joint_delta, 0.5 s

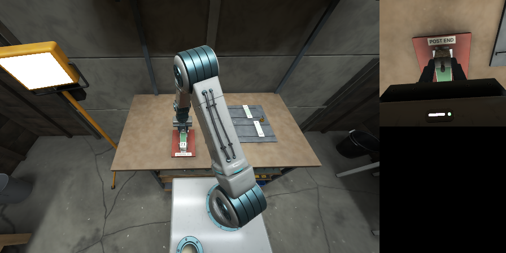R joints -26 43 -5 113 9 25 15, 491 177 73, 0 0 -100, 0 -100 0, 35. Torso joints 554. Base. Camera -4 149 795, 59 -2 -81, -3 -100 0

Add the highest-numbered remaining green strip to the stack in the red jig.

R502503501496501506499510 B500500500
